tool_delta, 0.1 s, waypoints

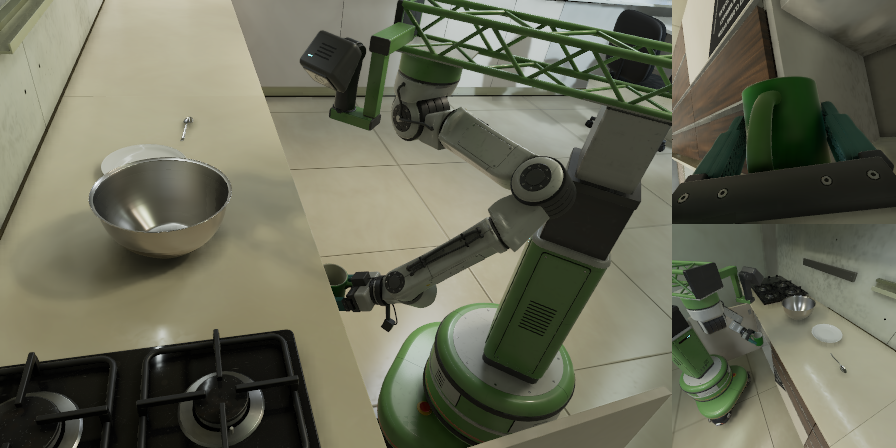R 78 840 844, -78 50 38, -44 -1 -90, 79. Camera 1083, 6 60 80, 99 -10 0

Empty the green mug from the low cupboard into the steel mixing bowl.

R488469474504499502490
